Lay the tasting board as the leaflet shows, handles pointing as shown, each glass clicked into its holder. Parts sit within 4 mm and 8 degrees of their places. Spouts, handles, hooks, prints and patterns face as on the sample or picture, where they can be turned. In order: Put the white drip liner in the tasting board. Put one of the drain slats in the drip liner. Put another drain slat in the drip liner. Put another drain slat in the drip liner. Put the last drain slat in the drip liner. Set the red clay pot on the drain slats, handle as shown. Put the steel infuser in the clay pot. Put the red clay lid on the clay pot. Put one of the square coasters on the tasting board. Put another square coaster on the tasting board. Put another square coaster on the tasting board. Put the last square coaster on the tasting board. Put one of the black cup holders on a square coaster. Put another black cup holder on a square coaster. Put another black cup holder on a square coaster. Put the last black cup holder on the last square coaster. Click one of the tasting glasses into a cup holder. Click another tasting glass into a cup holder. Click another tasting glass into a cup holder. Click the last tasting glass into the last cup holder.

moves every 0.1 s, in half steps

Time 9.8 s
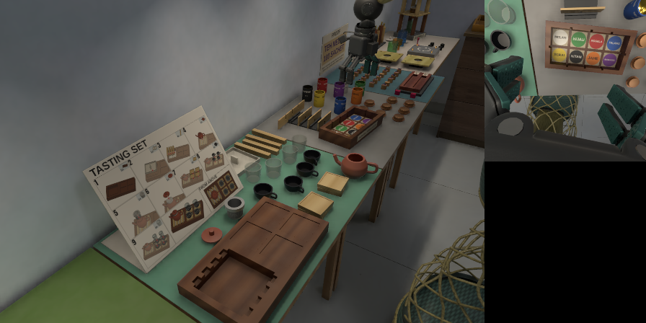C534 R593615545500600499581500558112e678479513

hold
B500500503
B500500511
B501500523
R497500498 B501500534
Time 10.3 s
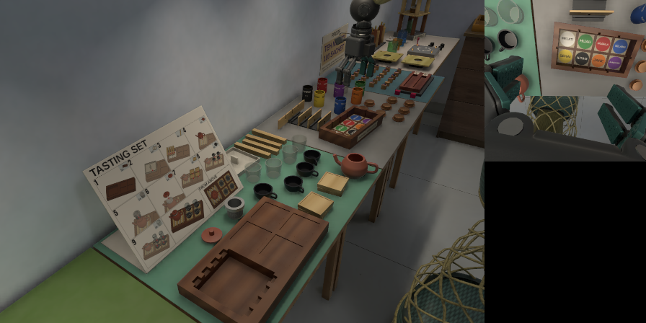C534 R587615540500600499578501562112e675479513

B501500544
B501500554
R499500497 B501500562
B501500568
B502500573
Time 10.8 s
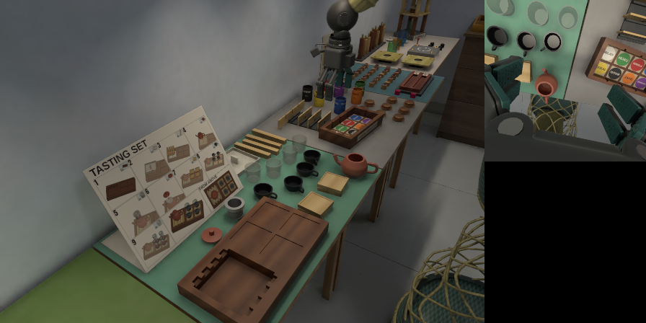C534 R564615513500600499563500578112e657479507

B502500577
B502500579
R499498497 B502500579
B501500577
R500500500 B501500574
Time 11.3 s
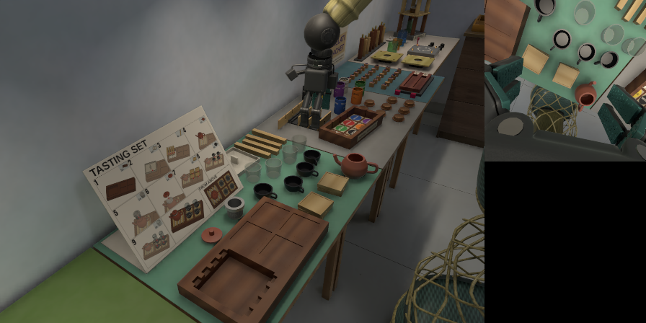C534 R544615471500600500537500593112e634479492

B502500569
B502500563
B501500554
R502498501 B501500545
R503498502 B501500536
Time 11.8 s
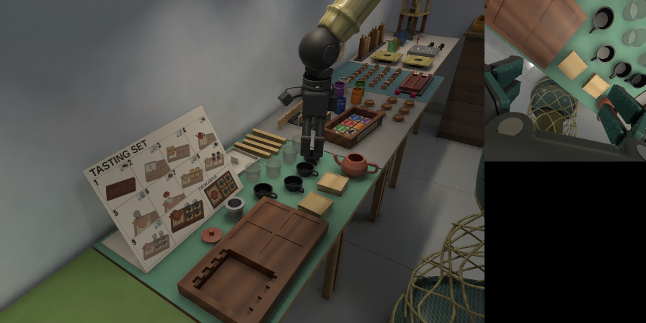C534 R537615439500600500517500598112e621479477

R501500503 B501500525
B500500513
R501498503
hold
hold
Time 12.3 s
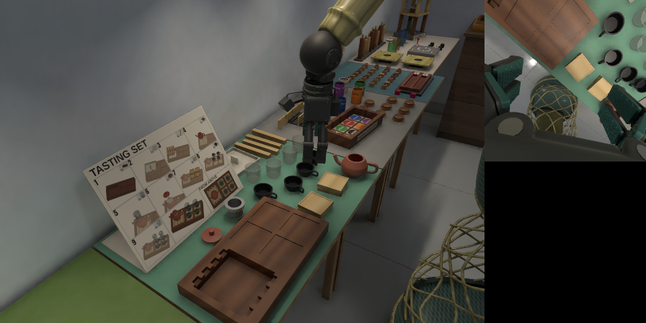C534 R537615434500600500514500599112e618479474

hold
hold
hold
R493496510500502500460
R485494524500504500460
R470504547500506500460
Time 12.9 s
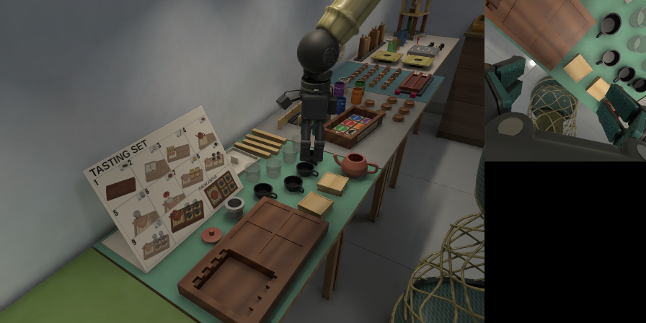C534 R535614437500600500515500599101e618479475

R457518567500510500460
R445532581500514500460
R440540590500518500471
R439546594502522501500
R437548597502522501500
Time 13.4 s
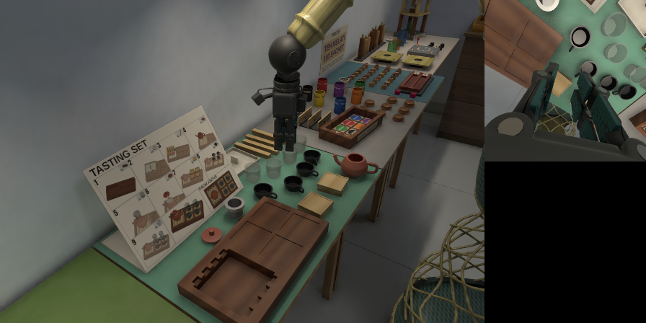C534 R520623458501600499529501596031e607486484

R436550595502522501500
R435550596502524501500
R436550599502524501500e448550540
R437550597501524503500e450552544
R435550596501524503500e451556540
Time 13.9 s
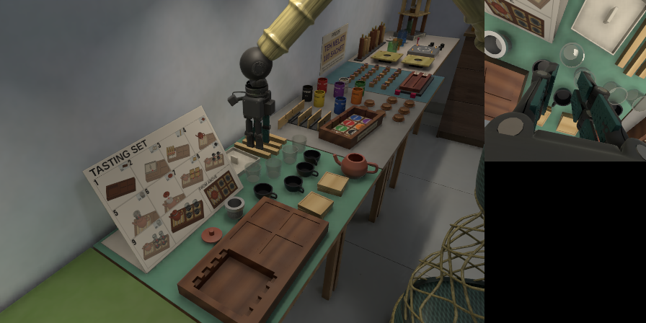C534 R503637485501600499549500587031e592500495

R437550593502522501500e452560538
R440550590502518501500
R443550585502516501500
R452546571501512503500
R462544554501508503500
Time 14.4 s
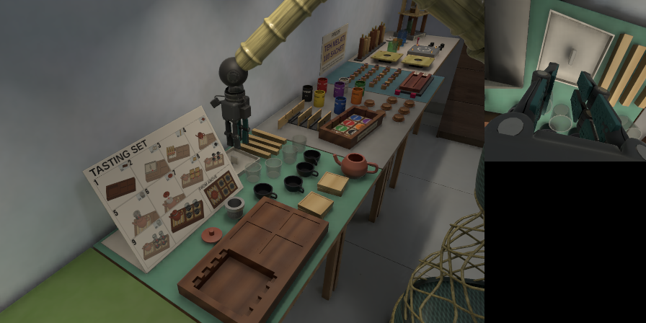C534 R487650508501600499563500578031e580516505

R479536529502506501500
R492526509502502501500
R498512499
hold
hold
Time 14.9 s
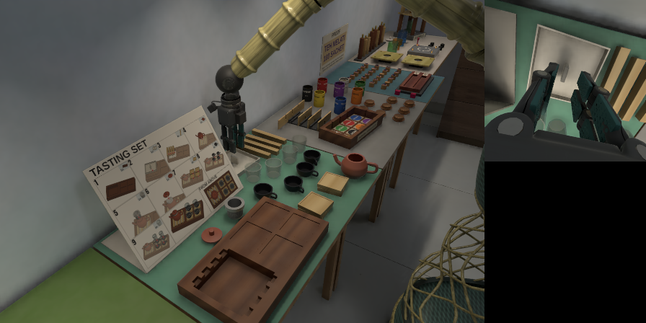C534 R484656512500600500565500576031e577522507

hold
hold
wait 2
R499498497
hold
hold
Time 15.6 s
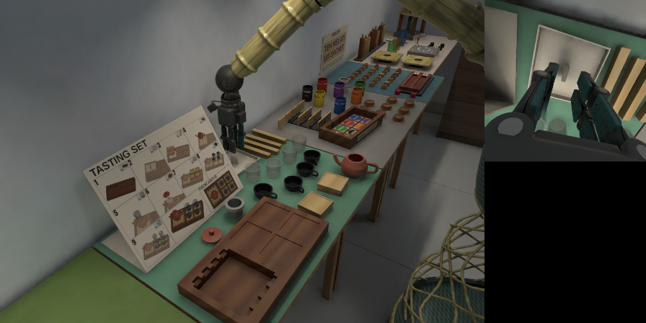C534 R484656511500600500564500576031e577522507

R500500500
hold
R500510500
R500524500
R500538500
R500544500
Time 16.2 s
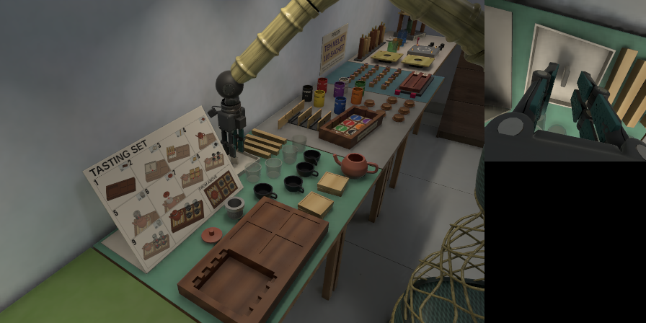C534 R484662512500600500565500576031e575524507

R500542500
R500534500
R500522500
R501512498
hold
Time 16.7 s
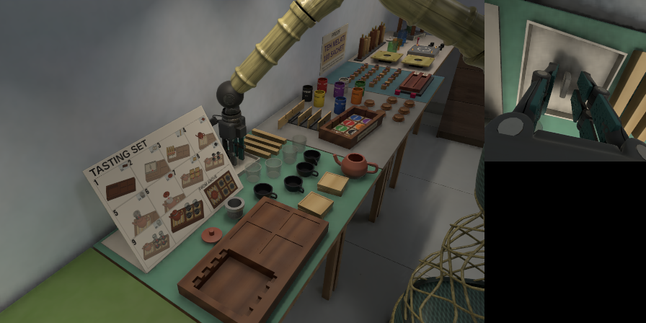C534 R484669512500600500565500576031e572529507

hold
R500500500500502500476
hold
R500500500500500500500
hold
hold
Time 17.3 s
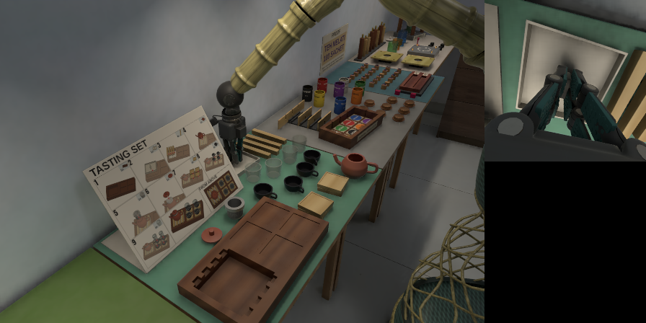C534 R484669512500600500565500576008e572530507

R500498500500500500497
R500498500500500500504
hold
hold
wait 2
R501484498
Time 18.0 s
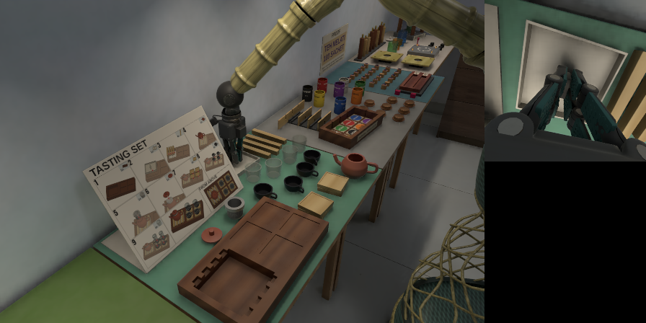C534 R484669512500600500565500576008e572530507

R501466498
R504438498
R508418498
R516400494
R529396488e552426498
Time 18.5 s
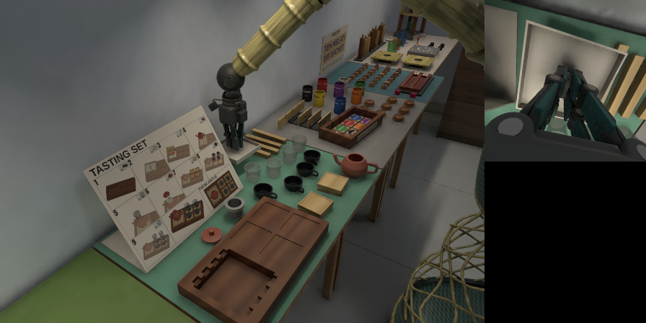C534 R486652511500600500565500576008e579518506

R553402477
R573416464
R590444446500498500500
R595476430
R586500415499498497500
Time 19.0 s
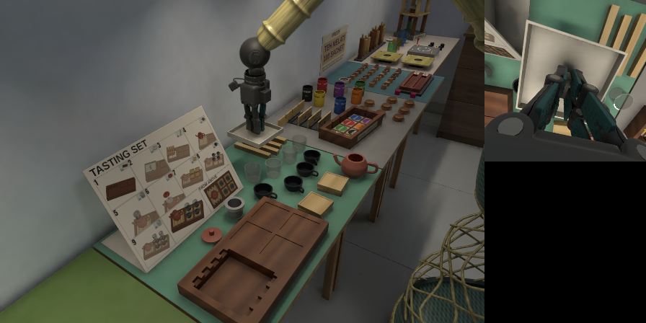C534 R506634500499600500564501577008e596496499

R569512401499498497500
R547518390
R528518383499498497500e500496433
R506518377498496499500e489510433
R486516379e481518430
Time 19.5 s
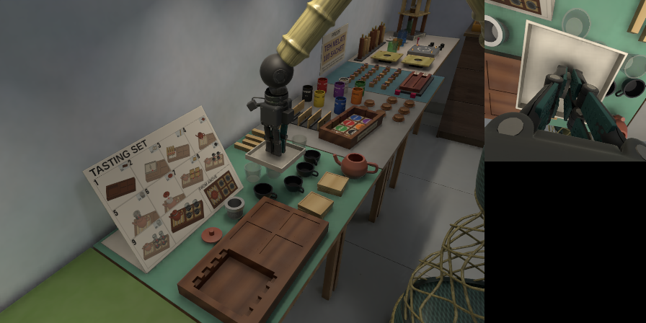C534 R517638471500600500562500578008e599493481

R471516379500498500500e475528429
R463516381500498500500e472534429
R456518384e470540433
R451518388499496502500e464546460
R447516390e457552486
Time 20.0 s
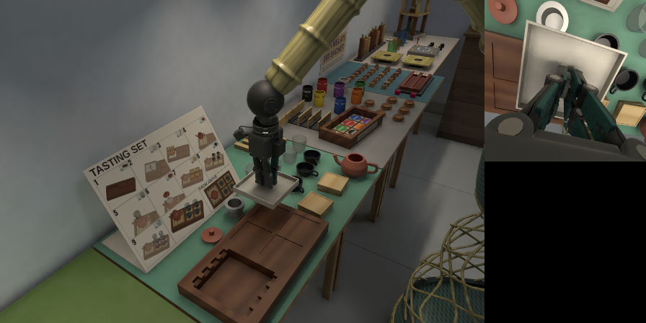C534 R507643439500600501561499580008e591503463

R447516390497498501500e451558495
R446516389497498501500e449566493
R447518387499498502500e449572491
R451518385499498502500e447580494
R455516385499498502500e449584491
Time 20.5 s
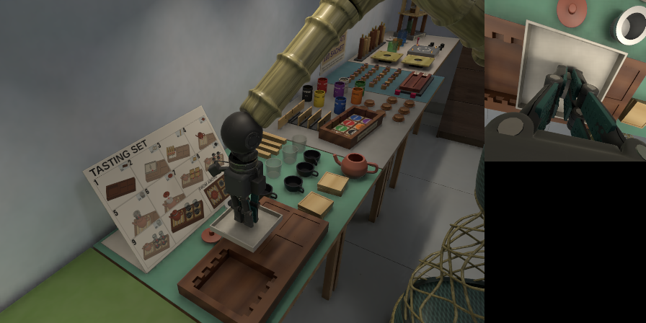C534 R493647408501600500559499581008e577522460

R464518391499498502500e455586485
R472520396e458588484
R483524413499498502500e464582486
R490526434e478562483
R494524461e486542489
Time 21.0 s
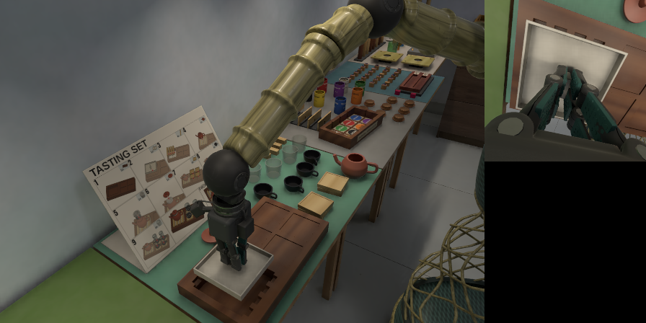C534 R487653383501600501558499582008e567543455

R499520483e490526501
R500514496e491518511
R501508498e492514512
hold
hold
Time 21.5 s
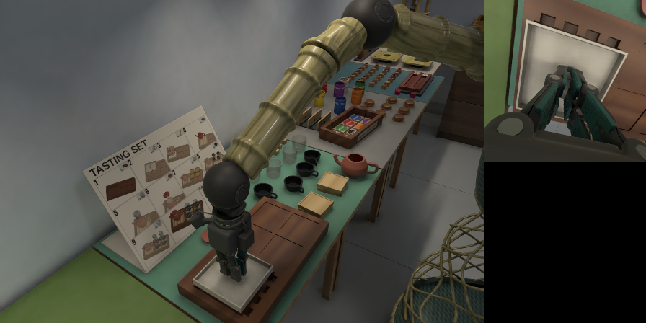C534 R487657381500600500558500582008e565548456

hold
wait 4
R502500501
hold
hold
hold
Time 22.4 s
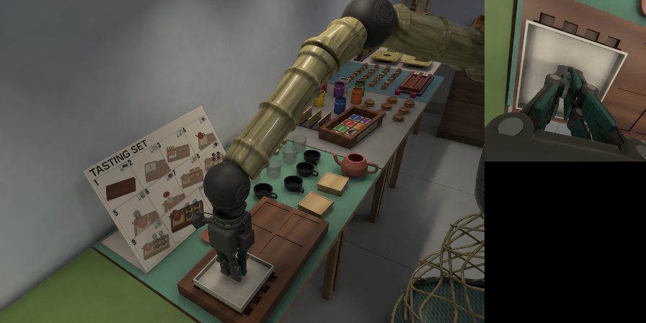C534 R487657381500600500558500582008e565548456

R501502503
R500508504
R501520503
R502532501
R502536501
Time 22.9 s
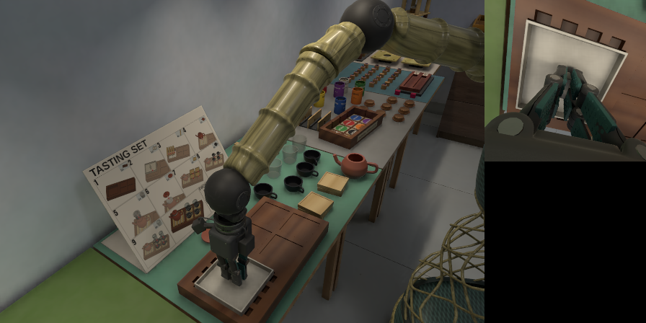C534 R487662381500600500558500582008e564550456

R500530500
R500522500
R500514500
hold
hold
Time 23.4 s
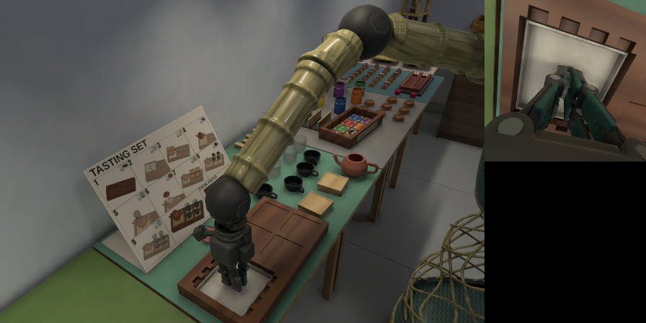C534 R487667382500600500558500582008e564554455

R501500498500500500516
hold
hold
R502500501
R502498501
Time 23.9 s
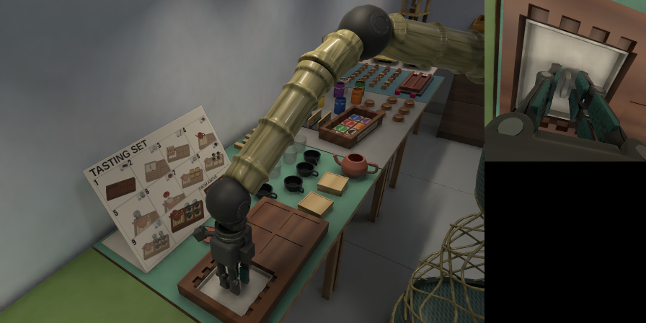C534 R487667382500600500558500582024e564554455

R500486500
R501470503e503484509
R505452522e508462529
R510442547e509446549
R514452578e512438570
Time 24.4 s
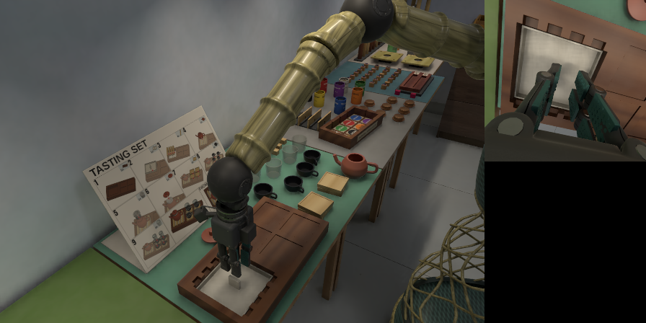C534 R488656388500600500558500582024e565546461

R520472601500502500506e512440584
R524488618e514446592
R525494623e515454595
R525498623e516462594
R525500623e518466590
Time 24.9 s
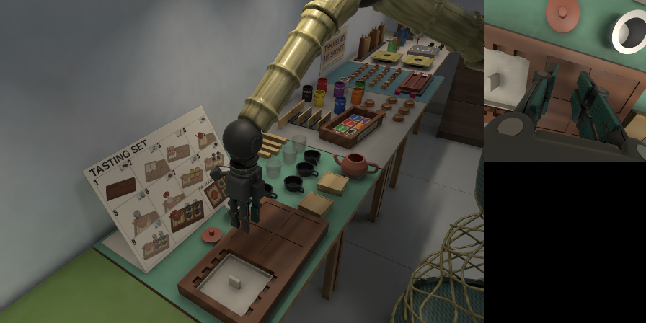C534 R494654420499600500558501581030e569532485

R526502622e522470588
R526500622e525474587
R525500623501502498500e526476588
R524500621e527480587
R526502622e533482586
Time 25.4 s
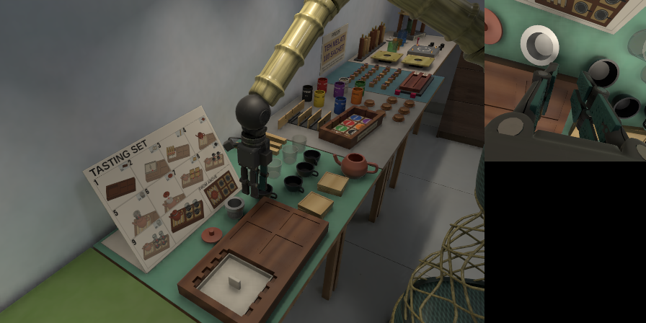C534 R501654453499600500559501581030e576524510

R525500623e536486585
R525500623501502498500e538488584
R526500622e539490583
R525500619e541492581
R524500621e543496580
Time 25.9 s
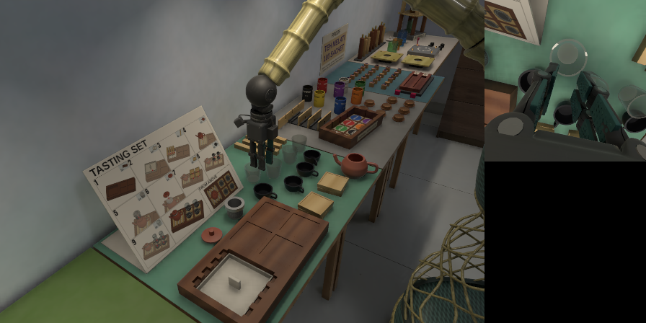C534 R508655486500600500560501580030e586521533

R524500621500502500500e545498577
R526500622e548502576
R526500622e548504576
R525500619e549508572
R524500621e551510571
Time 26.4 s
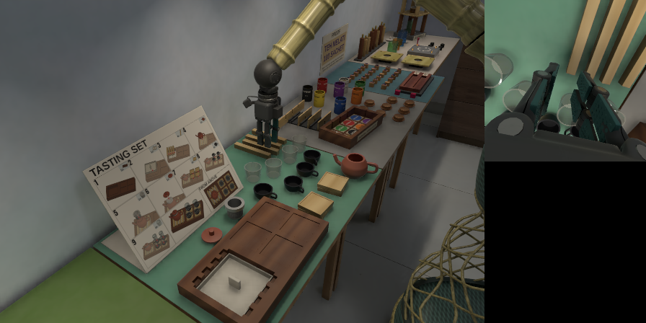C534 R514655519499600499560501580030e600522555

R525502619501502498500e550514566
R524502618e550514563
R522506610e547516556
R520512591e536518544
R515518572e524518532
